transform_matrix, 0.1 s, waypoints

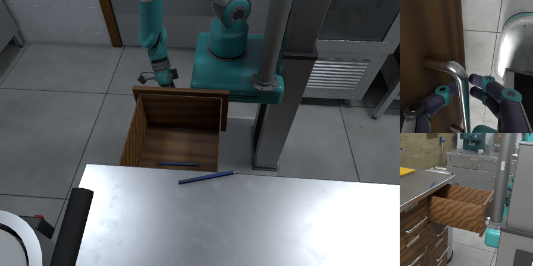R 236 208 772, -24 40 -89, 0 -91 -41, 12, tips 0 -16 121, 10 9 121, -10 10 122. Camera 72 873 1509, 7 -60 -80, -100 -9 -2
matrix: 0.971 -0.002 -0.240 0.236 0.096 -0.913 0.396 0.208 -0.220 -0.408 -0.886 0.772; gripper: 0.012; thumb: 0.000 -0.016 0.121; index: 0.010 0.009 0.121; middle: -0.010 0.010 0.122

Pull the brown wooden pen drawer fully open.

matrix: 0.970 0.000 -0.242 0.236 0.099 -0.912 0.397 0.209 -0.221 -0.410 -0.885 0.772; gripper: 0.021; thumb: 0.000 -0.019 0.121; index: 0.010 0.017 0.123; middle: -0.010 0.016 0.122
